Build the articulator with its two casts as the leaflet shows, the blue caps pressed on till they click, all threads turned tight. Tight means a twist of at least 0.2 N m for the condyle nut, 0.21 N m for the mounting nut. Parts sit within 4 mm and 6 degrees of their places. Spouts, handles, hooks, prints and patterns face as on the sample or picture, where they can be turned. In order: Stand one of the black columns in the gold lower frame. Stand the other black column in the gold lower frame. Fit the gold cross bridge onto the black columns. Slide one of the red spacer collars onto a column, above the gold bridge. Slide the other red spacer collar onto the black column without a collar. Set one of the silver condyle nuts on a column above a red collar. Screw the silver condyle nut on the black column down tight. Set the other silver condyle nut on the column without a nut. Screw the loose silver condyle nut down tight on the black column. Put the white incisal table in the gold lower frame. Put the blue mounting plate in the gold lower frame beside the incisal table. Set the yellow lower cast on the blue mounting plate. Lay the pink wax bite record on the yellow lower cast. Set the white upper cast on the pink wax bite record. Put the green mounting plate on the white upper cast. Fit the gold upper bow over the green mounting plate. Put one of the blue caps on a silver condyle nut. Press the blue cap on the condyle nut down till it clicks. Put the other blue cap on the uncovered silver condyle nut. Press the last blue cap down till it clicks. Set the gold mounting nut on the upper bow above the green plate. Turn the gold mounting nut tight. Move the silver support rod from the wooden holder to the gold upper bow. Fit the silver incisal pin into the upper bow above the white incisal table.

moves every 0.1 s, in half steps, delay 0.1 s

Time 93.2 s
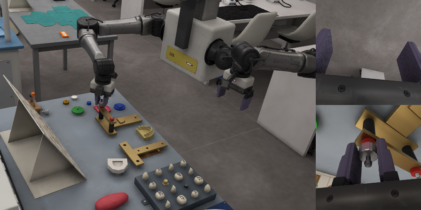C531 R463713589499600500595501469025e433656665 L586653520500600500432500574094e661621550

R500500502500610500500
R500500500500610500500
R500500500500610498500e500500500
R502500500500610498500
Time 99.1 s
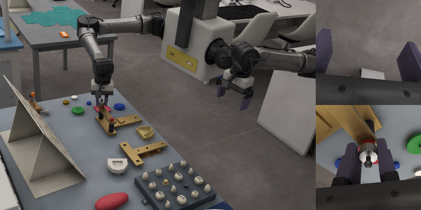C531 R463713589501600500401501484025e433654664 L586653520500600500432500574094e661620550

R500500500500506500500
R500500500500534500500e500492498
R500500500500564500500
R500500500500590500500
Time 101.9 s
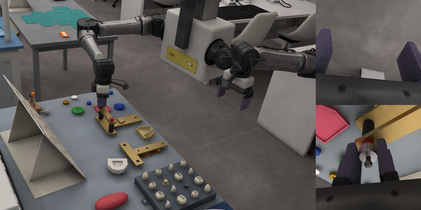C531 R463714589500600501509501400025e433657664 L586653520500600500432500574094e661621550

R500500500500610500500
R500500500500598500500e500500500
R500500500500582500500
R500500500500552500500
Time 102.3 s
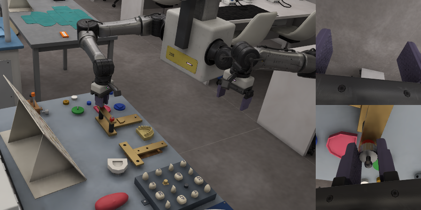C531 R463714589500600501440501420025e433659665 L586653520500600500432500573094e661621550

hold
hold
hold
R500500500500500500510
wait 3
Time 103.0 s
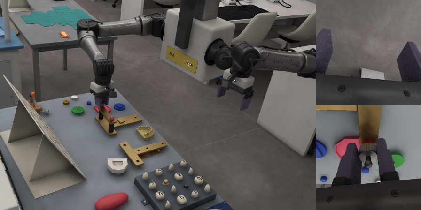C531 R463714589500600501428501431025e433659665 L586653520500600500432500574094e661621550

hold
hold
R500500500500482500500
R500500500500448500500
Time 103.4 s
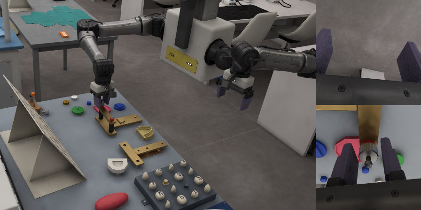C531 R463714589500600501428501431035e433659665 L586653520500600500432500574094e661621550

R500500500500418500500
R500500500500398500500
R500500500500388500500
R500500500500384500500
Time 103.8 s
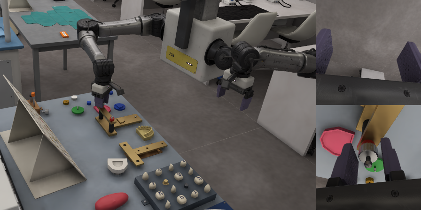C531 R463714589500600501471501404035e433658665 L586653520500600500432500574094e661621550

R500500500500384500500e500488498
R500500500500384500500
R500500500498384500500
R500500500500384500500
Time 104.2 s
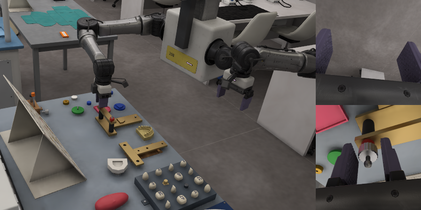C531 R463714589499600501551501414035e433656664 L586653520500600500432500574094e661621550

R500500500500384500500
R500500500500384500500
R500500500500384500500
R500498500500384500500
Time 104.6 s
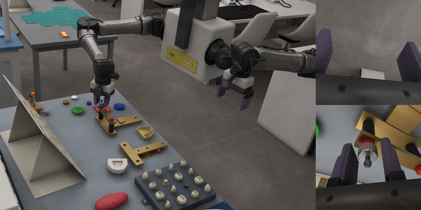C531 R463714589500600500598500479035e433656664 L586653520500600500432500574094e661621550

R500498500500384500500e500488498
R500500500500384500500
R500500500500384500500
R500500500500384500500
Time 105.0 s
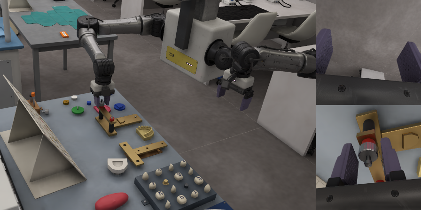C531 R463714589499600500582501557035e433655664 L586653520500600500432500574094e661621550

R500500500500384500500
R500500500500384500500
R500500500500386500500
R500500500500384500500e500492500
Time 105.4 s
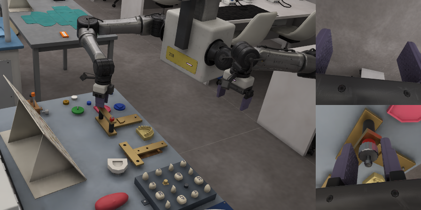C531 R463714589500600500503500600035e433655664 L586653520500600500432500574094e661621550

R500500500500384500500
R500498500500384500500
R500502500500390500500
R500500500500400500500
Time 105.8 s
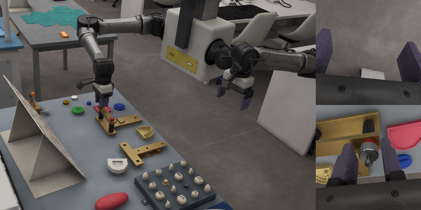C531 R463713589500600500437500577035e433654664 L586653520500600500432500574094e661621550

R500500500500428500500
R500500500500466500500
R500500500
hold
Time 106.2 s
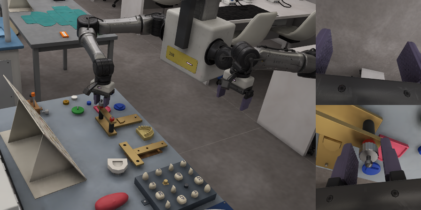C531 R463714589501600500407501536035e433654664 L586653520500600500432500574094e661621550

R500500500500500500465
hold
hold
hold
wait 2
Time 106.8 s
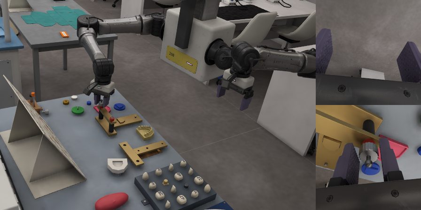C531 R463714589500600500407500536025e433654664 L586653520500600500432500574094e661621550

hold
hold
R500500500500518500500
R500500500500548500500
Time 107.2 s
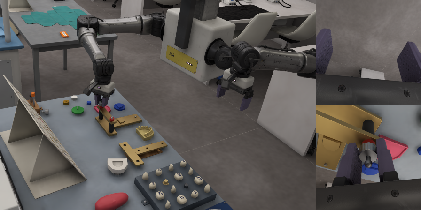C531 R463714589500600500408500540024e433654664 L586653520500600500432500574094e661621550

R500500500500578500500
R500500500500598500500e500498500
R500500500500608500500
R500500500500610500500
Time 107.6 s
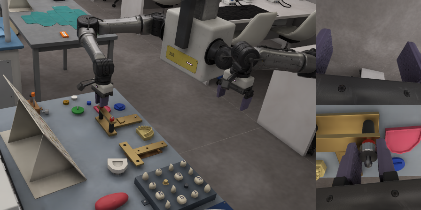C531 R463714589500600500442500581024e433654664 L586653520500600500432500574094e661621550

R500500500500612500500
R500500500500612500500e500500500
R500500500500610500500
R500500500500610498500
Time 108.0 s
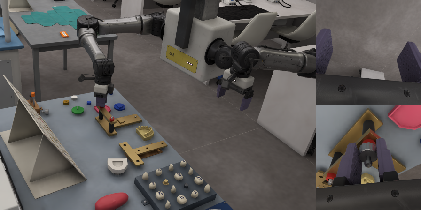C531 R463714589500600500517500598024e433654665 L586653520500600500432500574094e661621550

R500500500500610498500
R500500500500612500500e500502500
R500500500500612500500
R500500500500612500500
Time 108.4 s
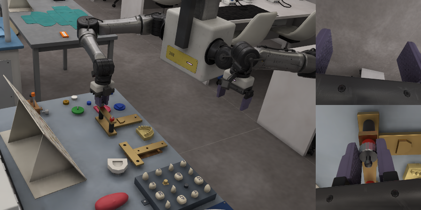C531 R463714589500600500582501557024e433655665 L586653520500600500432500574094e661621550

R500500500500612500500
R500500500500610500500e500500500
R500500500500610500500
R500500500500610500500
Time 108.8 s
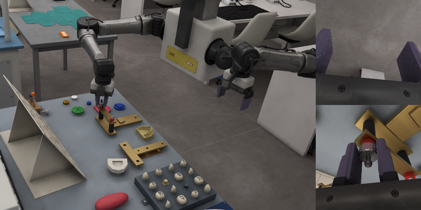C531 R463714590499600500598501483024e433656665 L586653520500600500432500574094e661621550

R500500500500606498500
R500500500500596498500
R500500500500570500500e500500500
R500500500500536500500
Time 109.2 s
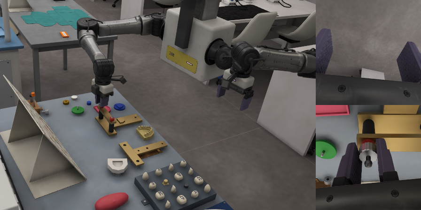C531 R463714590500600500564500423024e433657665 L586653520500600500432500574094e661621550

hold
hold
R498500498500502500511
hold
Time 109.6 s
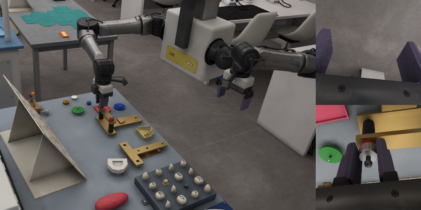C531 R463714590500600500557500418024e433657665 L586653520500600500432500574094e661621550

hold
hold
R502496500
R502476502
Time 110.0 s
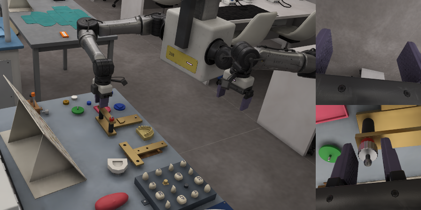C531 R463714589500600500556500417035e433657665 L586653520500600500432500574094e661621550

R500454500500498500511
R496450500500488500500
R494462500500476500500
R486474500500466498500
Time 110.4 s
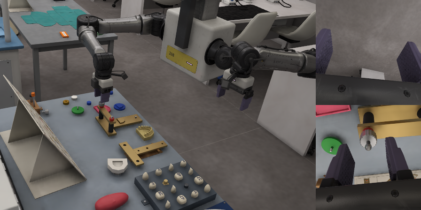C531 R463705589500600500563500422046e433652665 L586653520500600500432500574094e661621550

R476480501502462498500
R468488501502460500500
R468494503502460500500
R466502503500460500500
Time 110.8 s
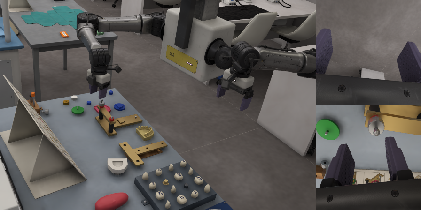C531 R457702590500600501582501443046e432651667 L586653520500600500432500574094e661621550

R466504501500460500500
R466508501502460500500
R468508501502460500500
R466510503502458500500
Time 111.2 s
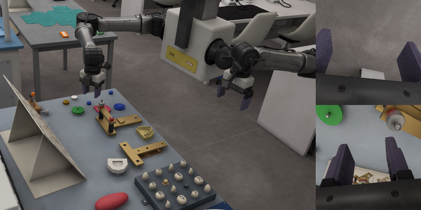C531 R451703590500600502594501465046e432651668 L586653520500600500432500574094e661621550

R466510503502458500500
R466512503502460500500
R468512501500460500500
R468512501500460500500
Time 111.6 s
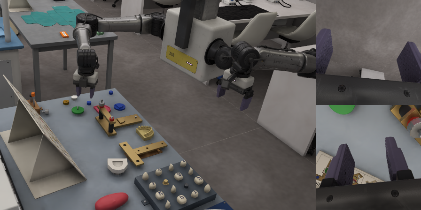C531 R444705590500600504600501494046e431652669 L586653520500600500432500574094e661621550

R468512501502460500500
R468514501502460500500
R468514501502458500500
R468514501500460502500
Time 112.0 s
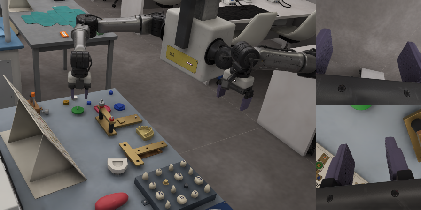C531 R438708591499600504597500523046e431654670 L586653520500600500432500574094e661621550

R468514501500460502500
R468514501502460500500
R468514503502460500500
R470514501502458502500
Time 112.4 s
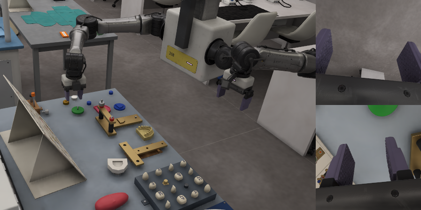C531 R431711591497600505587500550046e431655670 L586653520500600500432500574094e661621550

R468514501500458502500
R468516501500460502500
R468516503500460502500
R470516501502460502500
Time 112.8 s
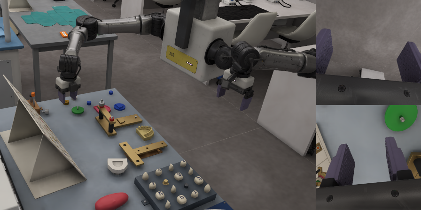C531 R424714591495600504569501573046e431656670 L586653520500600500432500574094e661621550

R470516501502460502500
R470516501500460502500
R470516501500460500500
R468516501500460500500
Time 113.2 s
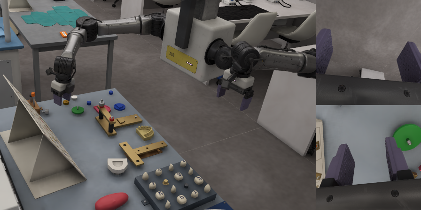C531 R418717591493600503545501589046e431658670 L586653520500600500432500574094e661621550

R470516499500458502500
R470516501500458502500
R470516501500460502500
R470518501500460502500
